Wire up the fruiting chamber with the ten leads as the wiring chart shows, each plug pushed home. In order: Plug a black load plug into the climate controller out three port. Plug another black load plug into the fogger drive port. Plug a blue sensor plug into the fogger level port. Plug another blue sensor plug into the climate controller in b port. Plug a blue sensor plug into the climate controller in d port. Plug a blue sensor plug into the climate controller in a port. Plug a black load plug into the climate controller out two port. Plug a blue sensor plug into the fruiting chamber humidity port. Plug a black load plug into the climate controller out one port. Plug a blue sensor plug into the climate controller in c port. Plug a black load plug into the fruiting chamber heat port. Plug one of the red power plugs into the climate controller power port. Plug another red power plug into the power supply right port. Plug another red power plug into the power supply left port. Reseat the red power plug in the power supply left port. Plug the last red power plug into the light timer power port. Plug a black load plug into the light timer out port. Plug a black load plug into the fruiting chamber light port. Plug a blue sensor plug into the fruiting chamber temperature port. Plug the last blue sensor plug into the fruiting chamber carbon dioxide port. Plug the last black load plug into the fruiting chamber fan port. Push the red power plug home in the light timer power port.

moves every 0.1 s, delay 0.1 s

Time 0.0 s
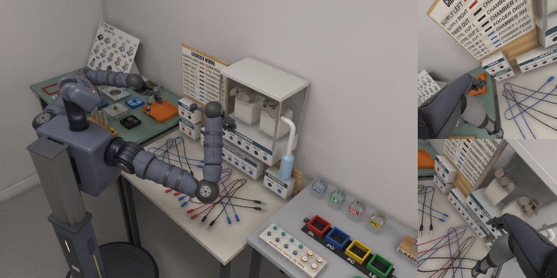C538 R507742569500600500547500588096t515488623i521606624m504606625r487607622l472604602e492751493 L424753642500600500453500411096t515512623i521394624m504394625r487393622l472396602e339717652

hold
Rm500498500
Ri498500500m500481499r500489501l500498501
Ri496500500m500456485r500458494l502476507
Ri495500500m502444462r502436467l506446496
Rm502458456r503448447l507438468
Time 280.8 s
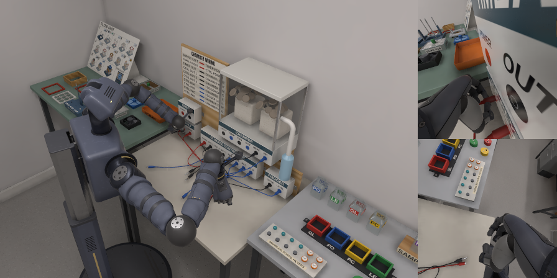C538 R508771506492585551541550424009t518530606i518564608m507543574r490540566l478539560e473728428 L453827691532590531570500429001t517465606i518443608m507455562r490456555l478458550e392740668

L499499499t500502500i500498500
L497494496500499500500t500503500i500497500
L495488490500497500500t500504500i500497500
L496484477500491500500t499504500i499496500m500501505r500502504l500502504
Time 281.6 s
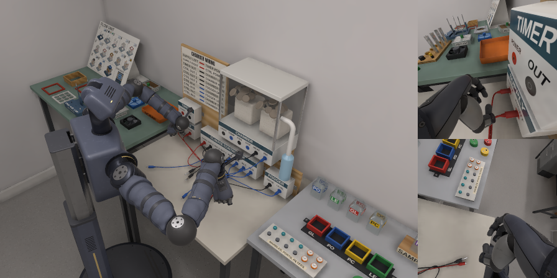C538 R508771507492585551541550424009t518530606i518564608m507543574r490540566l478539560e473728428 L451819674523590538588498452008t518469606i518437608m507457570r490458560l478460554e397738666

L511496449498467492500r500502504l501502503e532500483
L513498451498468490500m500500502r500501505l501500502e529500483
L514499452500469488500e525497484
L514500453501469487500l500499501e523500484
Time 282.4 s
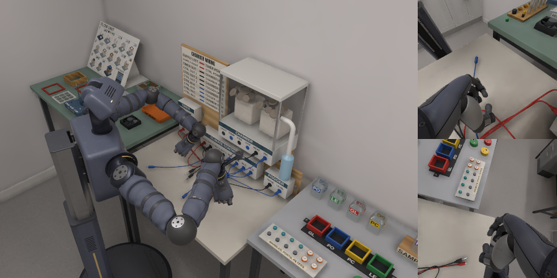C538 R508771507492585551541550424009t518530606i518564608m507543574r490540566l478539560e473727428 L462817633507583555585466541007t518469606i518437608m506457574r490460566l479461559e419741653

L515500455506468492500
L516500455505468494500
L517500455504467497500
L518500456501467500500
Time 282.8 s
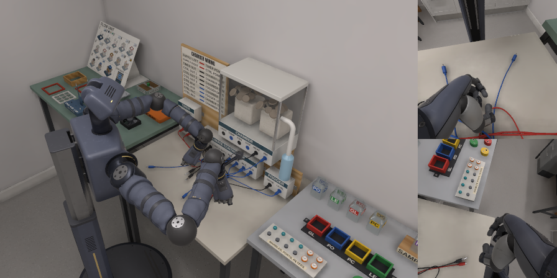C538 R508771507492585551541550424009t518530606i518564608m507543574r490540566l478539560e473727428 L468817613486579560553455571007t518469606i518437608m506457574r490460566l478461559e428745643

L517500458498467501500
L518499460494468502500
L518500462490469502500
L518500464486471501500
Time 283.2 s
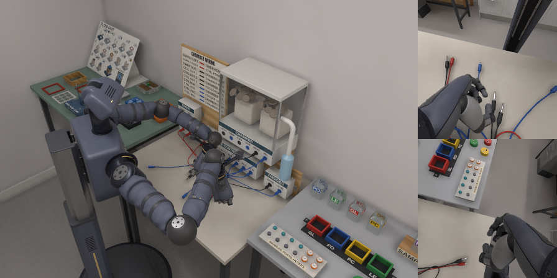C538 R508771507492585551541550424009t518530606i518564608m507543574r490540566l478539560e473727428 L475816594458580542514460591007t518469606i518437608m506457574r490460566l478461559e435749633

L517500467483472500500
L517501467483471498500
L517504466484471496500
L516506464486470495500
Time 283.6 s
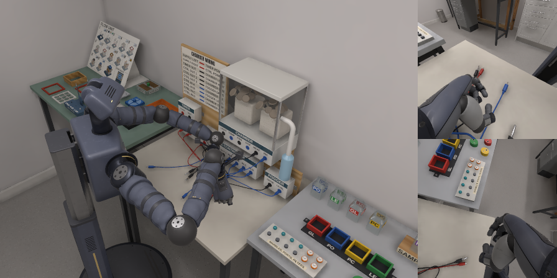C538 R508771507492585551541550424009t518530606i518564608m507543574r490540566l478539560e473727428 L482817577449586501472482594007t518469606i518437608m506457574r490460566l478461559e434756632

L515508462489469495500
L514511463493471495500
L511512465495474496500
L508511472497479497500
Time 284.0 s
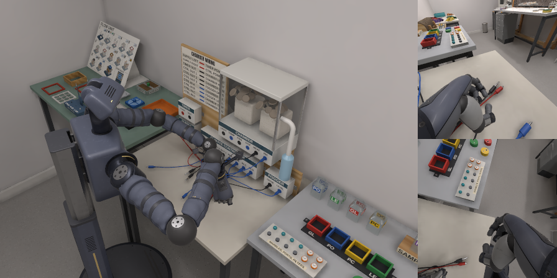C538 R508771507492585551541550424009t518530606i518564608m507543574r490540566l478539560e473727428 L489821560461586468434497575007t518469606i518437608m506457574r490460566l478461559e428764635

L505509480499485498500e505489501
L502505489500492499500e507485501
hold
hold
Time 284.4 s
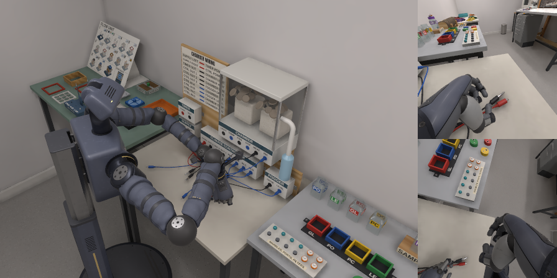C538 R508771507492585551541550424009t518530606i518564608m507543574r490540566l478539560e473728428 L492824552469586460421500561007t518469606i518437608m506457574r490460566l478461559e429762636

hold
hold
Lt499504500i499496500
Lt499512502i498488500
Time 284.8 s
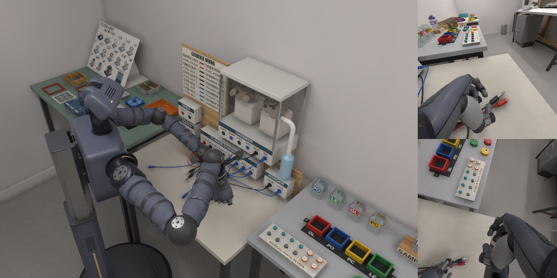C538 R508771507492585551541550424009t518530606i518564608m507543574r490540566l478539560e473728428 L492824552469586460421500561007t518469606i518437608m506457574r490460566l478461559e429762636

Lt497516505i497481505
Lt497515506
Lt498510504i499492504
Lt499505502
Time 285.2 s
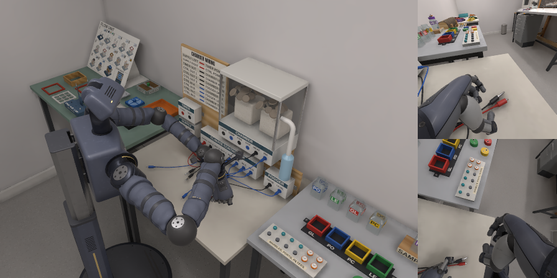C538 R508771507492585551541550424009t518530606i518564608m507543574r490540566l478539560e473728428 L492824552469586460421500561033t515486612i515418613m506457574r490460566l478461559e429762636

hold
Lt501500500
L499500498t501500500e502495500
L491502493501499499500e510472500
L483506489502498498500e516455497
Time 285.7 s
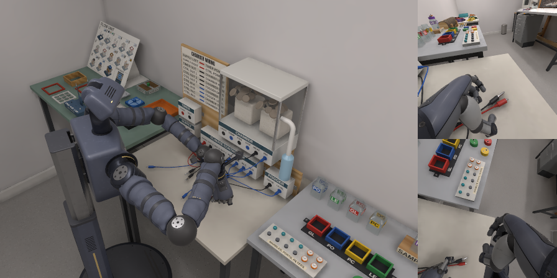C538 R508771507492585551541550424009t518530606i518564608m507543574r490540566l478539560e473728428 L492824552469586460421500561036t515489613i515418613m506457574r490460566l478461559e430761636

L478511487503497498500e519449489
L476514486503497498500e519457481
L482516491502497498500e514474481
L489518495501498499500
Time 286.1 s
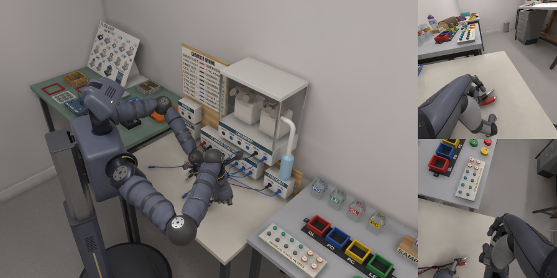C538 R508771507492585551541550424009t518530606i518564608m507543574r490540566l478539560e473728428 L483828546473589462419500558037t515489613i515418613m506457574r490460566l478461559e437741631

L494516497
L498511499
L501506503501500500500
L503504506
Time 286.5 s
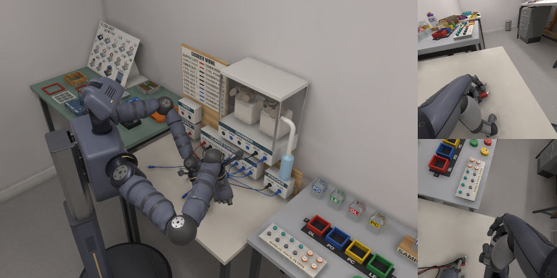C538 R508771507492585551541550424009t518530606i518564608m507543574r490540566l478539560e473728428 L480834545475589463418500557037t516489612i515418613m506457574r490460566l478461559e439741628

L505503508t497500500
L506503509i499499501e497505505
L504503507e498503503
L501504504t497498497i499502497e500501500
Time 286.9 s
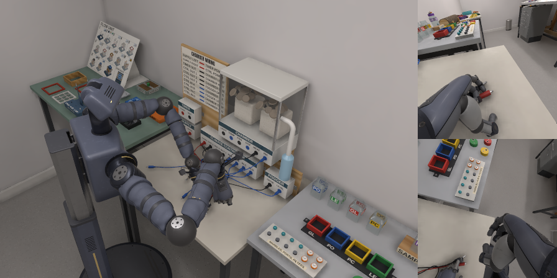C538 R508771506492585551541550424009t518530606i518564608m507543574r490540566l478539560e473728428 L482835547475590463418500557036t517488612i516418613m506457574r490460566l478461559e438742629

L500505501500500500500t499492499i500508498m500500499r500500499l501499499e501502498
L500506500t500483497i502518495m500500497r500500497l501499498e500503499
L499506500t502473493i504526491l501500497e500504499
L499506500t502470489i505526487m500500497r500500497l500500497e500503499
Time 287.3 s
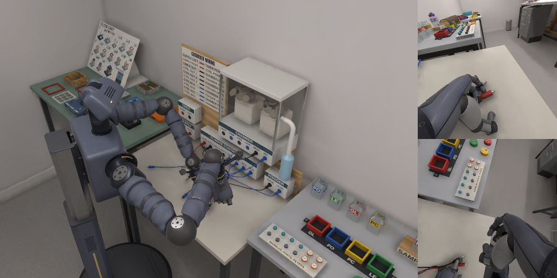C538 R508771506492585551541550424009t518530606i518564608m507543574r490540566l478539560e473728428 L482835547475590463418501557030t516485610i516422611m506457574r490460566l479461559e438742629

Lt503473483i505521484m500500497r500500497
Lt502480487i502516489m500500497r500500497l501500498
Lt502479487i500518489m500500497r500500497l501499498
L500500500t502481489i503516491m500500497r500500497l501499498
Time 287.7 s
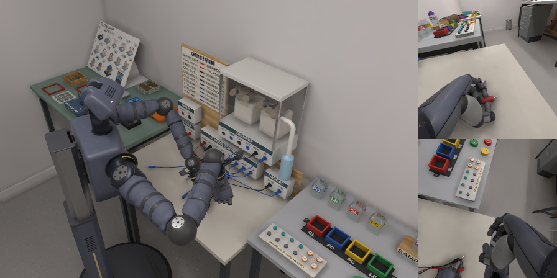C538 R508771507492585551541550424009t518530606i518564608m507543574r490540566l478539560e473728428 L482837547475590463418500557002t518465605i519440604m506457569r490460562l479461555e439743628

Lt502485492i503515492m500500497l500500498
Lt501488493i502513493m500500497r500499497l500500498
L500500500t501491494i502511494m500500497l500500498
Lt500494496i501508496r500499498l500499498
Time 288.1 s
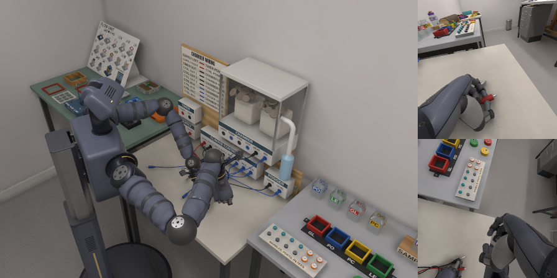C538 R508771507492585551541550424009t518530606i518564608m507543574r490540566l478539560e473728428 L482836547475590463418500557000t519463604i518440605m506457565r490460559l479460553e439743629

L499496500t500495497i501507497m500499498r500499499
L498488500t500493497i501509497l500499499
L494478499500502500500t501489495i502511496m500499499r499498499l500499500
L489470499500504500500
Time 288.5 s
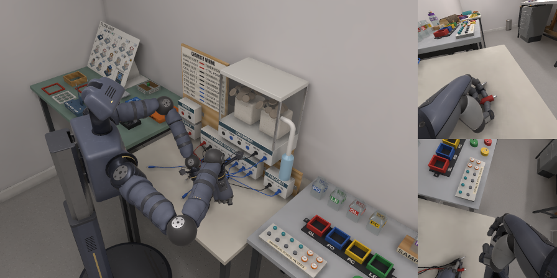C538 R508771507492585551541550424009t518530606i518564608m507543574r490540566l478539560e473728428 L481834547475590463418500557001t518464604i518440606m506456563r490459557l478459551e439740629

L483468499500507500500
L478470500499510501500t501486493i502513493
L475473503499512501500t502484491i503516491
L473474506500513500500t502481489i504518489
